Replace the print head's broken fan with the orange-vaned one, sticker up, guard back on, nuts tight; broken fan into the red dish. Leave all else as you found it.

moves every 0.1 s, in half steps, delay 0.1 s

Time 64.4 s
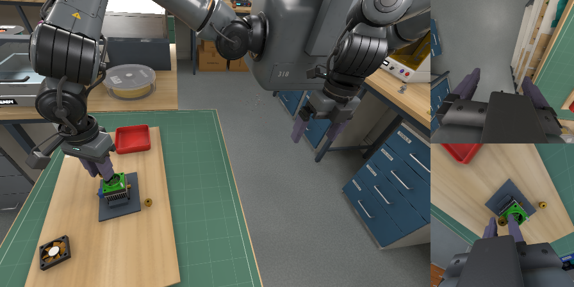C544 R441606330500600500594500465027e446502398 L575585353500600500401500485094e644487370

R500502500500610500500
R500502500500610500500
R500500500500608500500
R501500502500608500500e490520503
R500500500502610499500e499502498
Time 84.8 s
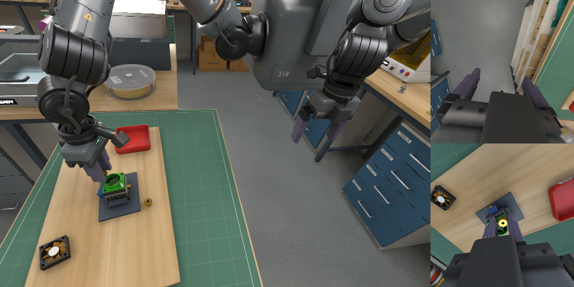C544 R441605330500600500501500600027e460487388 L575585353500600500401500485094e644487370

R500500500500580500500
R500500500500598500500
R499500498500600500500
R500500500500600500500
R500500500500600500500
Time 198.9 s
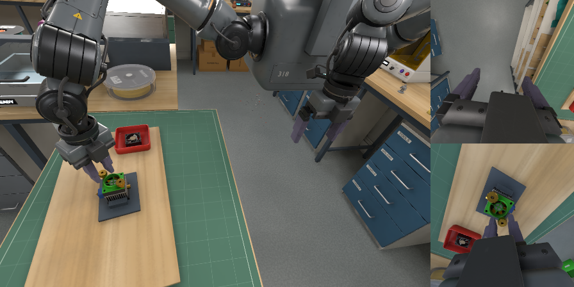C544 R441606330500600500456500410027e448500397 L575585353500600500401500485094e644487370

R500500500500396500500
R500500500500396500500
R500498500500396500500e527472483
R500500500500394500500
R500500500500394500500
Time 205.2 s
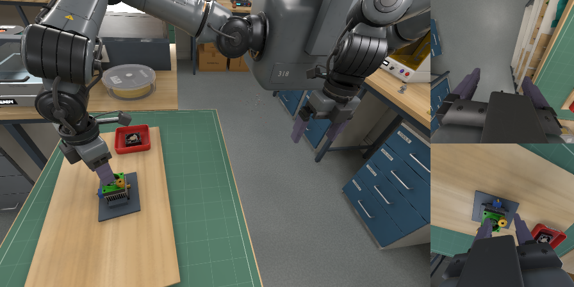C544 R441606330500600500426500567050e440513401 L575585353500600500401500485094e644487370

R501466502e509476505
R509446508500494500500e522448511
R520434515500488500500e528438521
R534442526500486500500e523452531
R548456536500486500500
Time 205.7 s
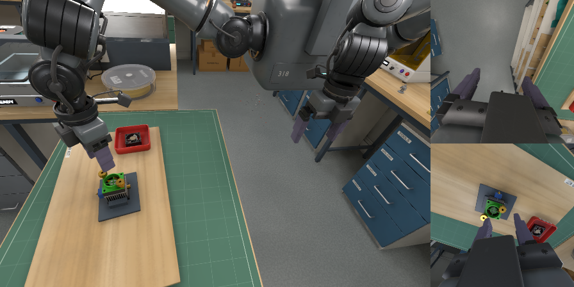C544 R444593333500600500422500563050e444504404 L575585353500600500401500485094e644487370

R545468536502488499500
R537478529502490499500
R527486520500492500500e510484518
R517490512500496500500e512482511
R508496506e508488504
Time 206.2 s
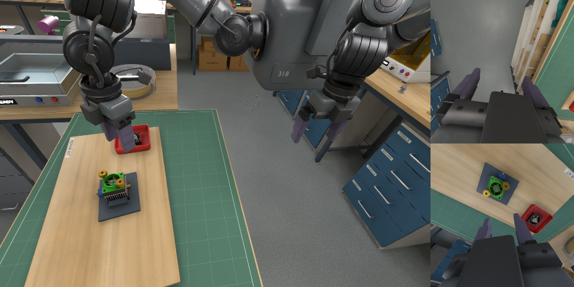C544 R454586341499600500416500555050e447497412 L575585353500600500401500485094e644487370

hold
hold
hold
hold
hold
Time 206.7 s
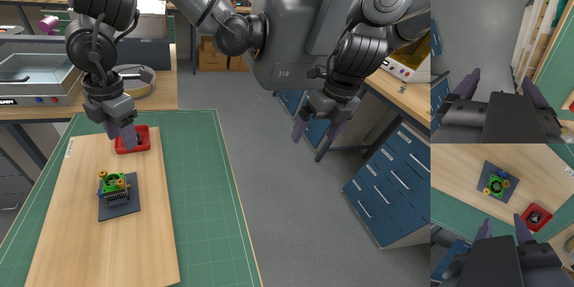C544 R454586341500600500416500555050e448496413 L575585353500600500401500485094e644487370

hold
hold
hold
hold
hold
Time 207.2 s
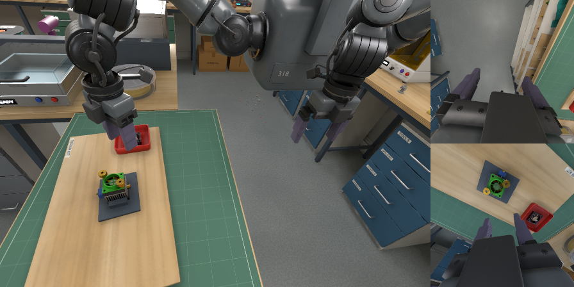C544 R454586341500600500416500555050e448496413 L575585353500600500401500485094e644487370

done
